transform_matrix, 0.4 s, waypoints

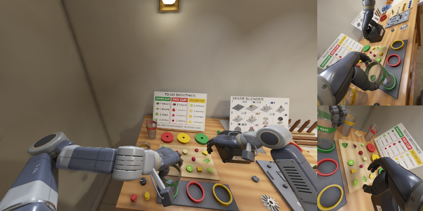R 466 -240 156, 0 0 -100, 71 71 0, 49, tips 15 14 124, 24 79 125, 6 79 125, -10 40 66, -22 39 60. L 360 -18 179, 10 -10 -99, -70 70 -14, 72, tips 15 -2 125, 24 -89 125, 6 -89 125, -10 -42 56, -22 -42 51. Base. Camera 124 8 615, 86 8 -50, 9 -100 0
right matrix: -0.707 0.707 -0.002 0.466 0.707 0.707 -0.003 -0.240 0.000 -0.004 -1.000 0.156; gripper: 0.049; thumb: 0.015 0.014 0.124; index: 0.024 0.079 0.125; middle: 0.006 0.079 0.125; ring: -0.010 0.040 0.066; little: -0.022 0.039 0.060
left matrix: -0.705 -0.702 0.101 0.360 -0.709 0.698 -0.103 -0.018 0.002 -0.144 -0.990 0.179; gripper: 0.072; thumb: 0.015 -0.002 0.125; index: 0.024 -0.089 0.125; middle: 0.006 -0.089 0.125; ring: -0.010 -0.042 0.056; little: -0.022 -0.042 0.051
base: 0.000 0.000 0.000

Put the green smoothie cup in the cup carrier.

right matrix: -0.707 0.707 -0.002 0.466 0.707 0.707 -0.003 -0.240 -0.001 -0.004 -1.000 0.156; index: 0.023 0.079 0.125; little: -0.021 0.039 0.060
left matrix: -0.705 -0.703 0.100 0.359 -0.710 0.697 -0.103 -0.017 0.003 -0.143 -0.990 0.151; gripper: 0.057; thumb: 0.017 -0.033 0.123; index: 0.023 -0.073 0.125; middle: 0.006 -0.077 0.123
